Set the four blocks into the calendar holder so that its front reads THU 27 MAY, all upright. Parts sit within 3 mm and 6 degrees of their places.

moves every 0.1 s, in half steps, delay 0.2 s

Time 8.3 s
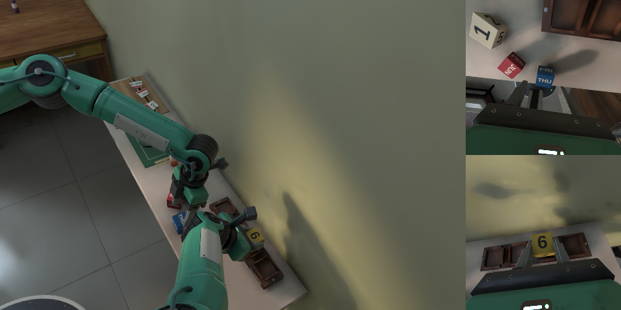C548 R530707368560571537552500415039e493611274 L481707382477597488546499411066e407627414

hold
R498498500
hold
R496502499
R494512501502500498500
R494518501
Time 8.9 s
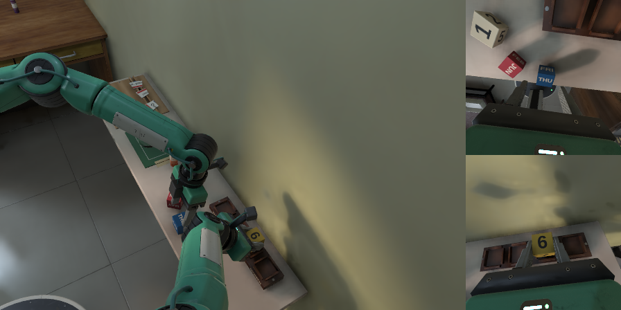C548 R530707368560571537552500415039e493611274 L481706382477597488546499411066e407627415

R496516499500502498500e504508517
R498512500e501496520
R498508500e501498522
R498506500e500496514
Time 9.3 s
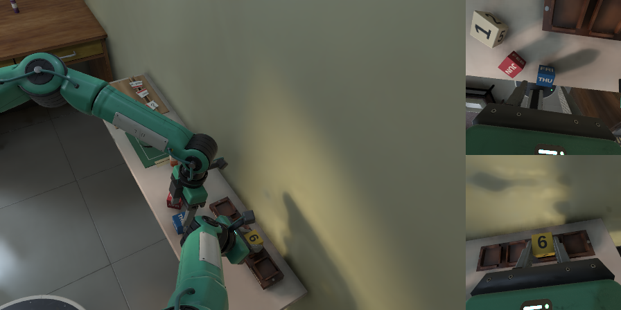C548 R530711368561570537552501415039e494613275 L481706382477597488546500411066e407627415

R496506499e500498512
R496504499e500500512
hold
hold
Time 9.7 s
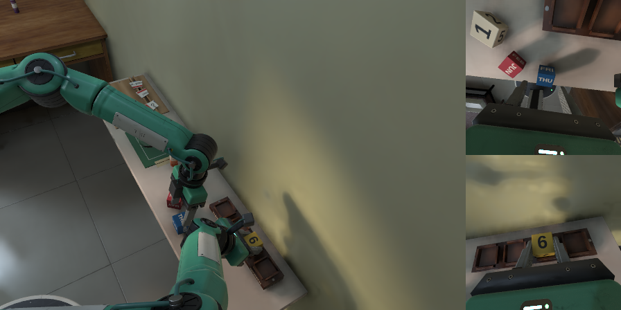C548 R530713368561570537552500414039e494612278 L481706382477597488546499411066e407627415

R498500500500500500521
hold
hold
hold
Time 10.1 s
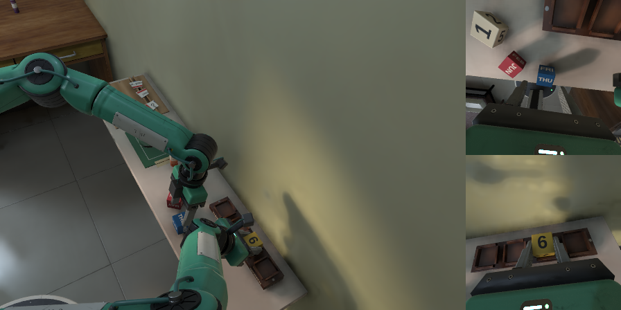C548 R530713368561570537552500414039e493612279 L481706382477597488546499411066e407627415

R496496501 L496500499
R494490499 L498508498
R492480497 L500520498
R491468495 L501534496
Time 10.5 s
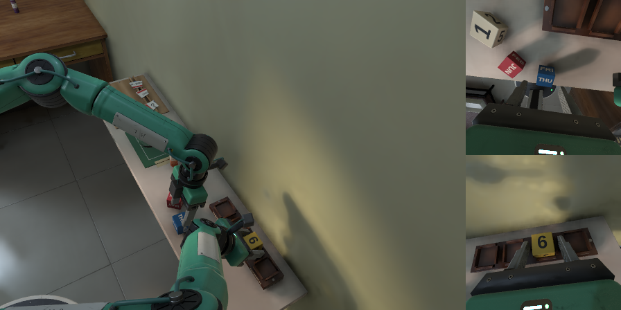C548 R530713368561570537552500414060e494612279 L481707382477597488546499411066e407627415

R489460494 L498546498
R487458494 L496544499e505548497
R487458494 L496536499500500500486e503548496
R490468497 L498524502
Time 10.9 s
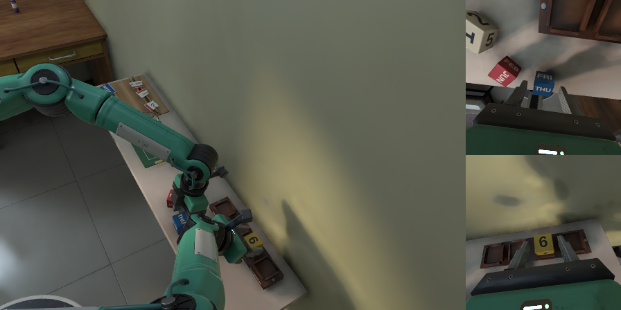C548 R528706367561570537552500414060e492608276 L481715381477597488546500411066e408632413

R494484497 L498514500500500498460
R496492499 L498504500500500498460
L496502501500500500490
L496502501500500500490
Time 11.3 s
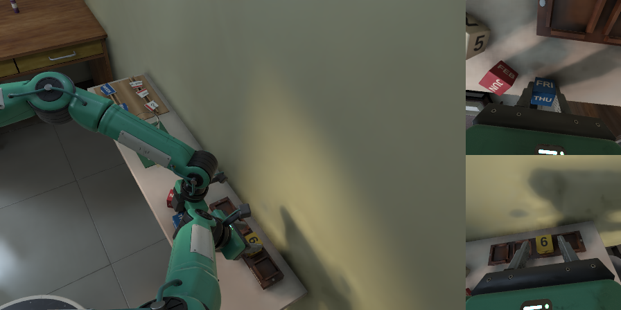C548 R526701366561570537552500414060e491604273 L481720381477597487546499411039e408638413

R498496500 L496500501500500498490
R501494496 L496492501
R507490491 L498482502
R517480478 L502464502503500494500
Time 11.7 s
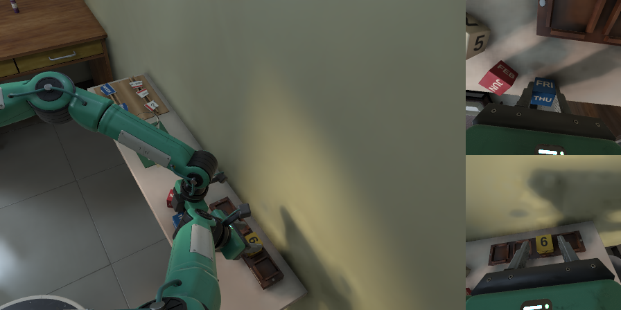C548 R526701366561570537552500414060e491604273 L481720381477597487546499411039e408638413

R523474467 L508450503508500487500
R525472465e489484466 L519446509516500474500
R525474467e490486472 L530454513524498461500
R515482478e493490481 L537464520530498450500
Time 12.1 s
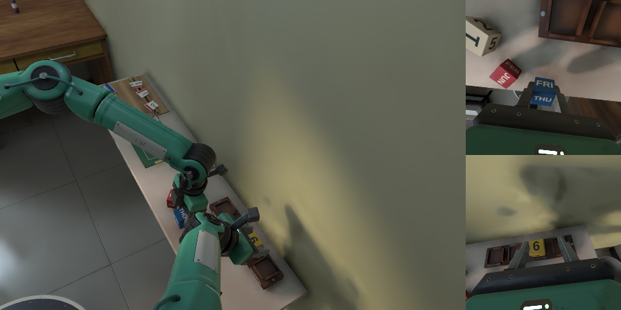C548 R531697361561570537552500414060e489603268 L483712382485598492546500411039e407632415

R508490489 L543472521533498444500e487450508
L545480521533498442500e490482513
L547484521533498442500e494504513
L545488521533498442500e500524510
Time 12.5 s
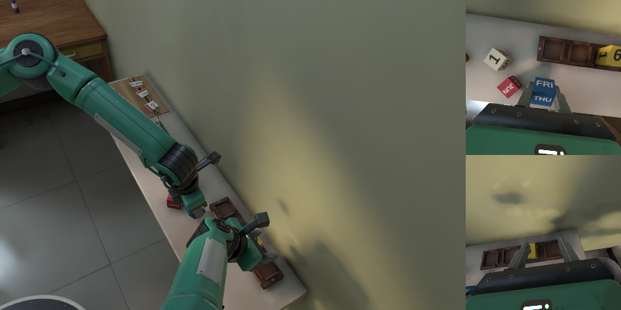C548 R535694357561570537552500415060e487600263 L492705386522596515548503412039e403617418

L546490519533500440500e505542509
L546496519534500438500e509564505
L543500521533498440500e513572496
L539506520531498442500
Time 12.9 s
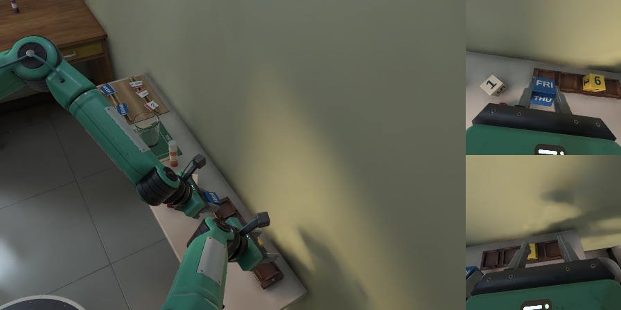C548 R535694357561570537552500414060e487600263 L503703391559572536550502413039e403621421

L534508517528500450500
L523510509520500463500
R496496499 L511512506511500477500
L503510505506500489500
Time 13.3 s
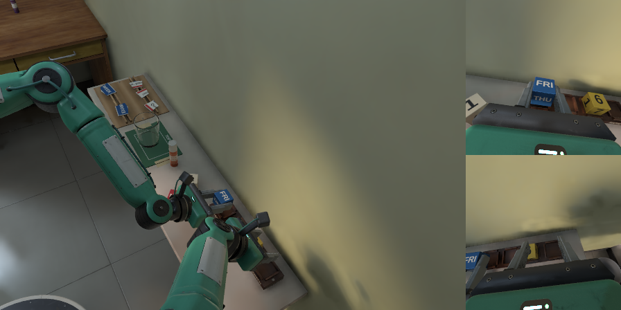C548 R535694357561570537552500414060e488600263 L512705395581535548551500414039e406634418

L499504504
hold
hold
L498510502502498498500
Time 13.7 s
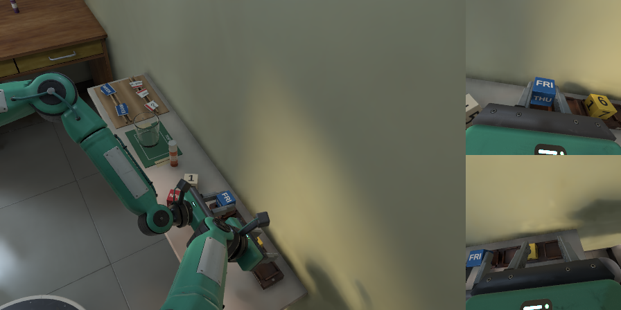C548 R535694357561570537552500414060e488600263 L513707395583526549551500414039e407640416

L499522504502496498500
L497522504
L498514502
L496510501
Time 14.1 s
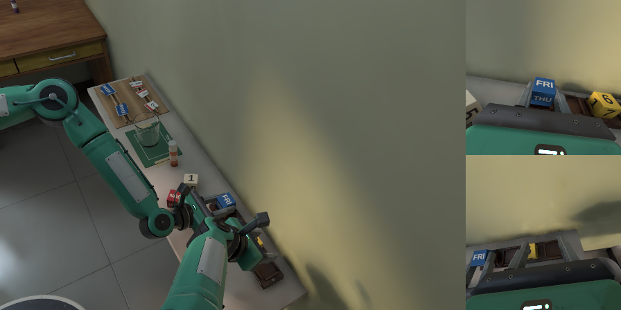C548 R535694357561570537552500414060e488600263 L514710396582526551552500415039e407643415

L496508501e503510492
L498508502e503506490
L498504500
L498504500
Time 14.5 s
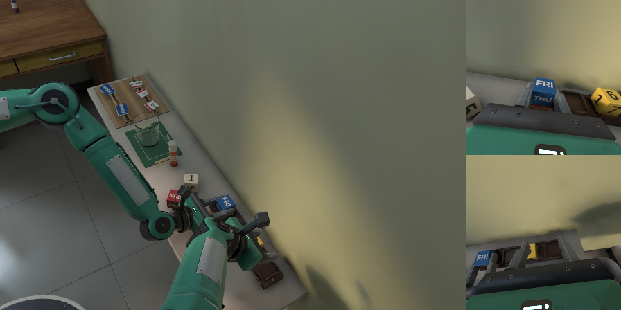C548 R535694357561570537552500414060e487600263 L513713396582526551553500415039e407645414

hold
hold
L498504500500500500512
hold
hold
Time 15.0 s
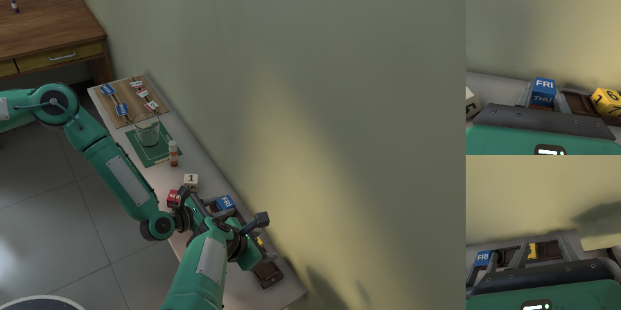C548 R535694357561570537552500414060e488600263 L514713396582525551553500415039e408645413

hold
R496496501504500501506 L496496499
R491494503510500503500 L492488497
R481490505519500509500 L487474494500502502500
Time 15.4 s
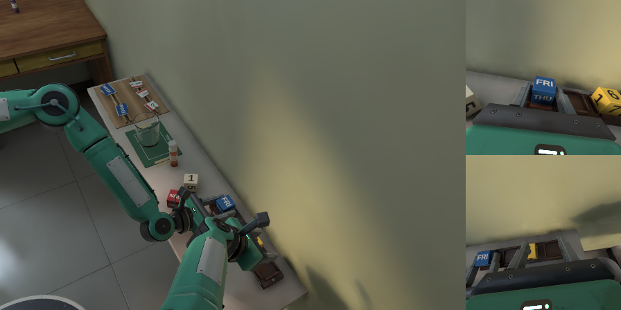C548 R535694357561570537552500414060e488600263 L513714396582525551553500415051e408645413

R468484509532502517500 L477458492499502504500
R457480514543502525500 L467456493498504512500
R453476515552502530500 L458466496498508524500e485438530
R451476517554500534500 L455482503497514536500e478434537
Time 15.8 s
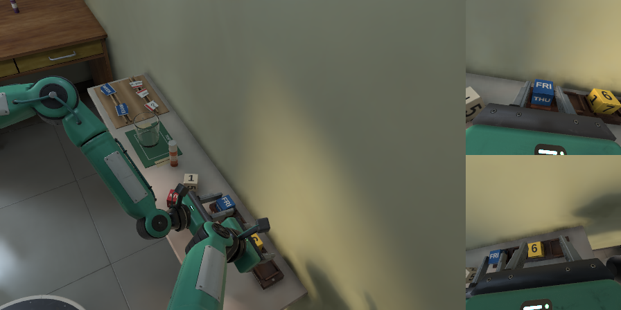C548 R531693358557568547551516415066e487605255 L511709395582527550552500415051e407640416

R451476517551498538500 L452496509493518545500e472432540
R449474519548496542500 L448504512493522549515
R449474517548496544500 L445506514492524551500
R449474517546494545500 L447508514490526551500
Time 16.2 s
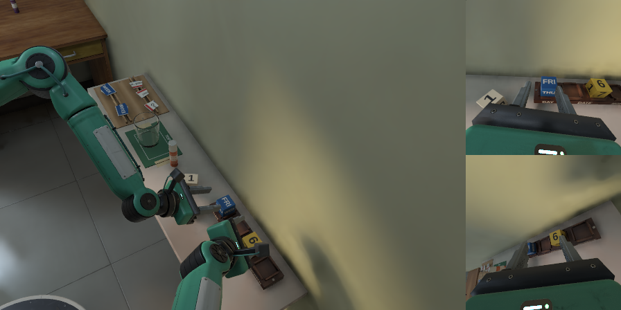C548 R521688361540558571540559430066e485618239 L502705395577548541542510410051e402626424

R449474515542492547500 L448506512489530549500
R449474515537490550500 L446506512487530547500
R447474516537486552500 L445504514485532544500
R449474517533484551500e513458534 L450506513486532542500
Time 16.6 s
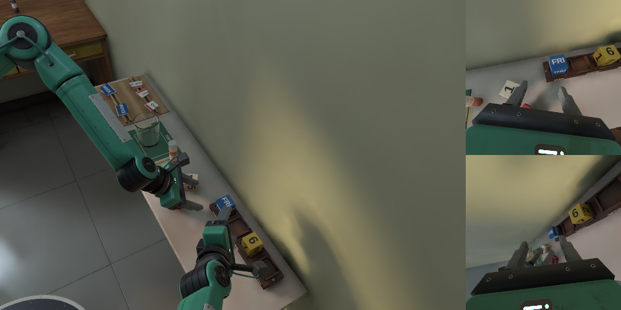C548 R511682365519541589516588456066e482627230 L491707398560576523518515403066e394614432

R449474517531482551500e518440553 L452508511486530538500
R451472515528480553500e521448562 L458510510487526532500
R452474513525476552500e522458568 L469512507489518523500
R454476509521476546500e521468564 L481508503494510511500
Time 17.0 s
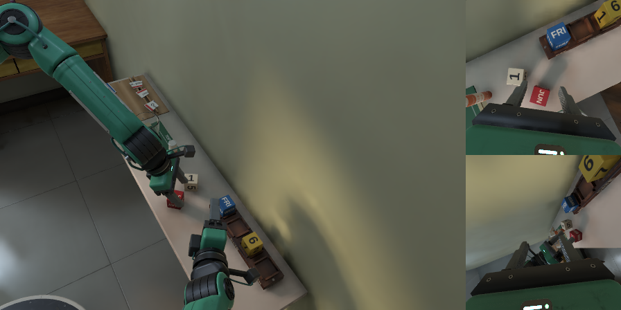C548 R500677368496520598482596480066e484620236 L480708400536593503491506401066e388613440

R462478509517480537500e518480557 L490508499497506506500
R473484506510486526500e513484546 L496502499500502502500
R483490504504492513500e509488536
R490494500503496505500e505490521
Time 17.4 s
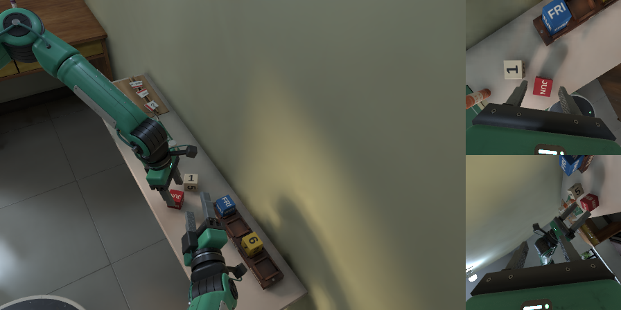C548 R492673370478501598454588489066e487613248 L476711401526596495481500402066e386618444

hold
R498498500500500500500
hold
hold
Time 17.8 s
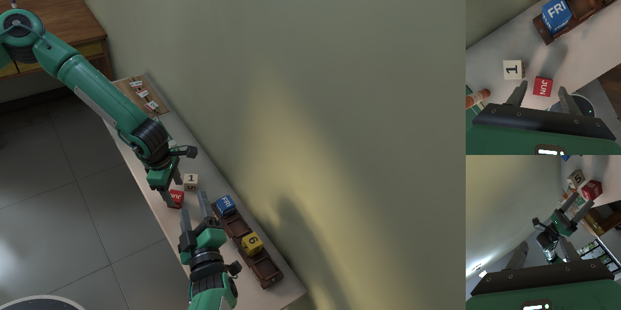C548 R490671371473495596446584489066e488610252 L476711401525597494481499402066e386618443

L496510499
L496526499500500498500
L496538499
L496542501500500498486
L496530501
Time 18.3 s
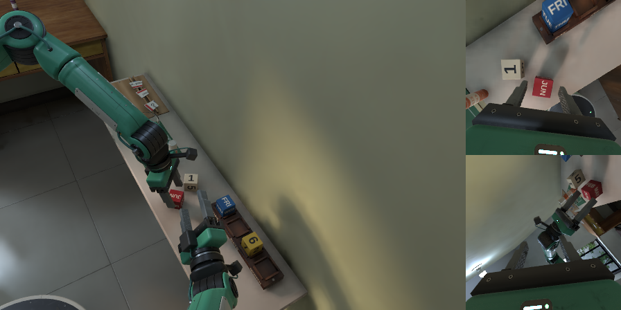C548 R490671371473495596446584489066e488610252 L476713401525597494481499402066e387620443

L496516499500500500460
L498504500500500500460
L498502500500500500490
L498502500500500500490
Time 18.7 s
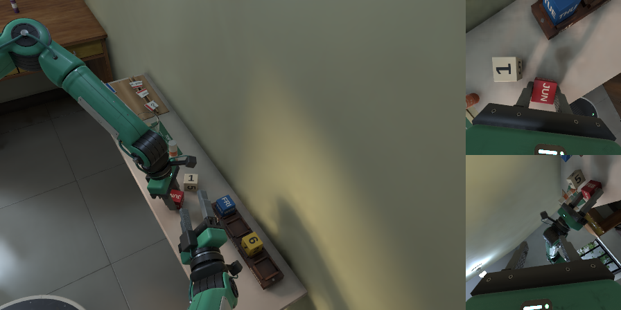C548 R490671371473495596446584489066e488610252 L476721401526596495481500402039e388624443

R499498504 L498500500500500500490
R502498510496502501500 L496492499
R505496519490508502500 L498480500
R512492538479514505500 L502458498495500495500
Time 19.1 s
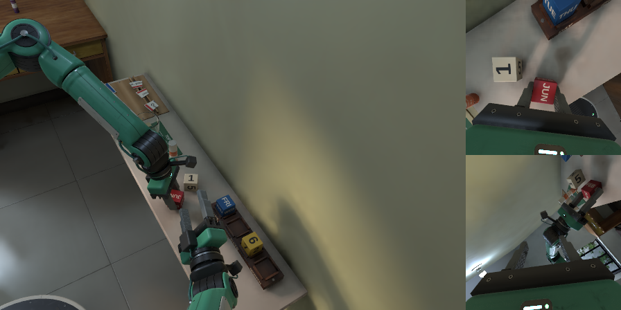C548 R490671371473495596447584489066e488610252 L476721401526596495481500402039e388624443

R522490554471520508500 L507438495488500488500
R522492556469522507500 L517428496473498476500
R519494547473520506500 L527426492461498464500
R512494528483514506500 L536428489454500457500
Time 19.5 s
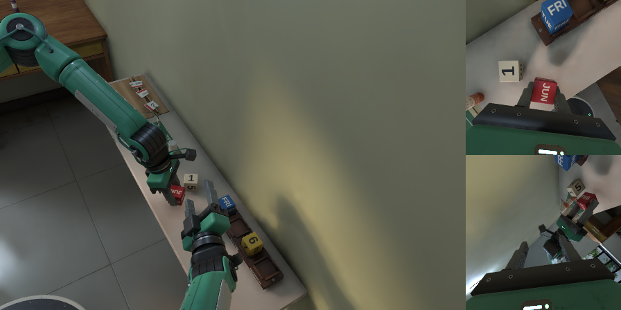C548 R493671379482509598442579483066e488604257 L477713401530595491481496402039e385621446

R504496513491506503500 L541426486448500454500
L543424484444500453500
L541424486442502453500
L538426491444502455500
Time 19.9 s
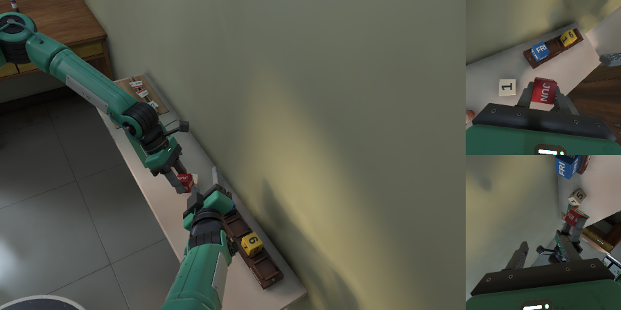C548 R496670386492522597437574478066e486599262 L483699399552578466478474406039e373630458

L535430493446502457500
L529440494455504463500
L521454495464504470500
L513472496476502482500
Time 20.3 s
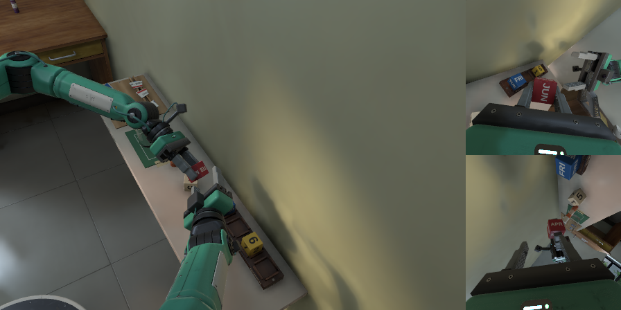C548 R497670386492522597437574478066e486599262 L494680396572532439461445426039e365661460

L505486497489500490500
L498492500497500495500
hold
hold
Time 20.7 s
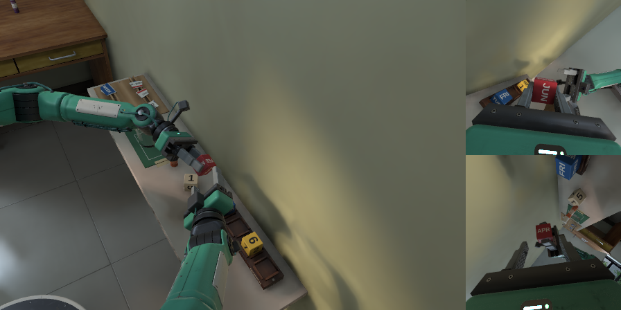C548 R497670386492522597437574478066e486599262 L497674396574509434452439437039e365679453

hold
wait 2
L498498498
hold
hold
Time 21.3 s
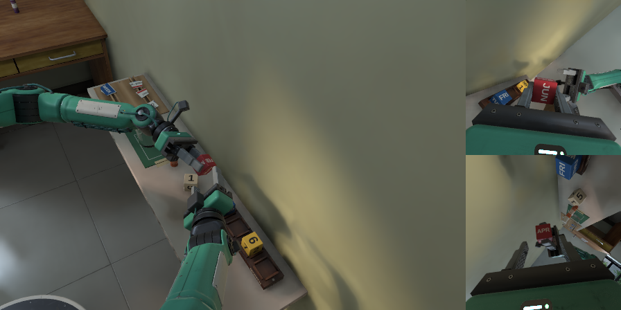C548 R497670386492522597437574478066e486599262 L497674396574509434451439437039e365679453

hold
R496502512500502500500
R496506526
R494510542
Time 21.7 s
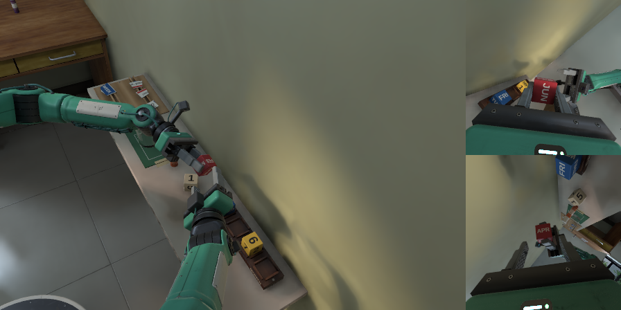C548 R497670386492522597437574478066e486599262 L498674396574509434451439437039e366679453

R493510549
R493510549
R493508544502500500486
R494504529
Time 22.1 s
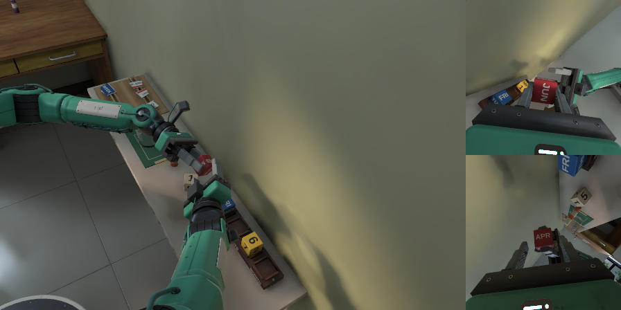C548 R496673395492522597436574478066e489601269 L498674396574509434451439437039e366679453

R496500514
R497498504
hold
hold
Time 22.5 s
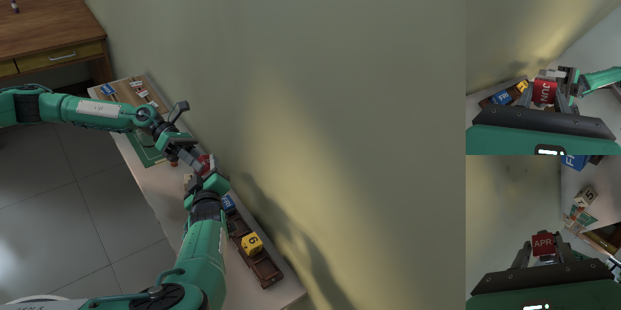C548 R495674401492521597436574479052e490602276 L498674396574509434451439437039e366679453

R496498499500502500460
R496498499500500500460
R498498500500500500460
hold
hold
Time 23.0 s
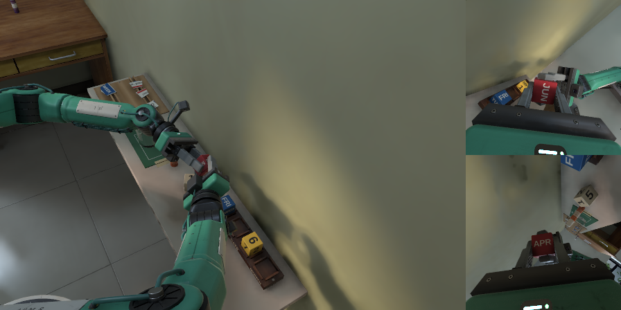C548 R495674401492521597436574479039e490603276 L498674396574509434451439437039e366679453

hold
L494498499500500500517
hold
hold
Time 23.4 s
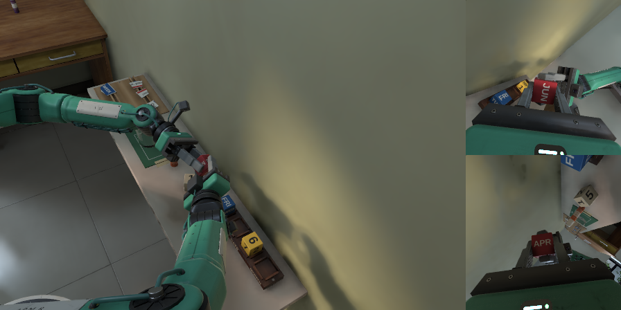C548 R495674401492521597436574479039e490603276 L498674396574509434451439437039e366679453

hold
R498496498499500496500 L495496503
R501496494497500491500 L489496508
R508494487494502485500 L477494519500500502500
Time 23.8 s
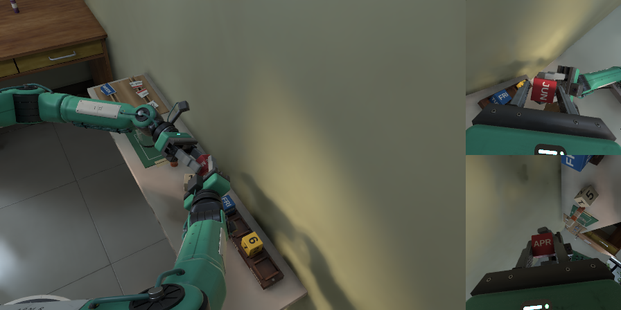C548 R496674401493521597436574479039e490603276 L497674396574509434451439437056e366679453

R518494476490506472500 L463496531499500504500
R527494468484506461500 L458500536498498512500
R532496460480506457500 L465508533496496526500
R536498459479506454500e481462491 L476516525496494540500
